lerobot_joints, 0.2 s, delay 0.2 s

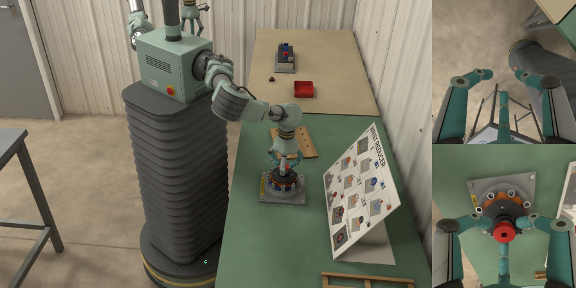R joints 72 137 -104 132 -118 73 -114, 41 -538 962, 0 0 -100, -3 -100 0, 44, tips 0 -30 132, 26 15 133, -26 15 132. L joints 140 52 -119 126 -91 102 -45, 354 250 1195, 0 0 -100, 23 -97 0, 45, tips 0 31 147, 27 -15 147, -27 -15 147. Torso joints 440. Base. Camera -998 -1204 1965, 58 57 -59, 68 -73 -4
{"right_j1.pos": 72.3, "right_j2.pos": 137.4, "right_j3.pos": -104.1, "right_j4.pos": 131.9, "right_j5.pos": -118.4, "right_j6.pos": 73.0, "right_j7.pos": -113.7, "right_grip.pos": 31, "right_thumb_x.pos": 0.0, "right_thumb_y.pos": -30.1, "right_thumb_z.pos": 132.0, "right_index_x.pos": 26.5, "right_index_y.pos": 15.2, "right_index_z.pos": 132.6, "right_middle_x.pos": -25.9, "right_middle_y.pos": 15.1, "right_middle_z.pos": 132.3, "left_j1.pos": 140.3, "left_j2.pos": 52.4, "left_j3.pos": -119.2, "left_j4.pos": 125.6, "left_j5.pos": -90.9, "left_j6.pos": 101.8, "left_j7.pos": -44.6, "left_grip.pos": 32, "left_thumb_x.pos": 0.0, "left_thumb_y.pos": 30.7, "left_thumb_z.pos": 146.9, "left_index_x.pos": 26.6, "left_index_y.pos": -15.4, "left_index_z.pos": 147.1, "left_middle_x.pos": -26.7, "left_middle_y.pos": -15.2, "left_middle_z.pos": 146.9, "t1.pos": 439.6, "forward.pos": 0.0, "left.pos": 0.0, "turn_left.pos": 0.0}

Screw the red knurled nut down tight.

{"right_j1.pos": 64.7, "right_j2.pos": 136.1, "right_j3.pos": -103.3, "right_j4.pos": 131.9, "right_j5.pos": -114.7, "right_j6.pos": 64.5, "right_j7.pos": -152.5, "right_grip.pos": 25, "right_thumb_x.pos": 0.0, "right_thumb_y.pos": -24.1, "right_thumb_z.pos": 132.0, "right_index_x.pos": 22.5, "right_index_y.pos": 13.2, "right_index_z.pos": 132.7, "right_middle_x.pos": -21.9, "right_middle_y.pos": 13.1, "right_middle_z.pos": 132.3, "left_j1.pos": 140.4, "left_j2.pos": 52.4, "left_j3.pos": -119.1, "left_j4.pos": 125.6, "left_j5.pos": -90.8, "left_j6.pos": 101.9, "left_j7.pos": -44.7, "left_grip.pos": 32, "left_thumb_x.pos": 0.0, "left_thumb_y.pos": 30.8, "left_thumb_z.pos": 146.9, "left_index_x.pos": 26.7, "left_index_y.pos": -15.6, "left_index_z.pos": 147.1, "left_middle_x.pos": -26.8, "left_middle_y.pos": -14.6, "left_middle_z.pos": 146.8, "t1.pos": 439.5, "forward.pos": 0.0, "left.pos": 0.0, "turn_left.pos": 0.0}
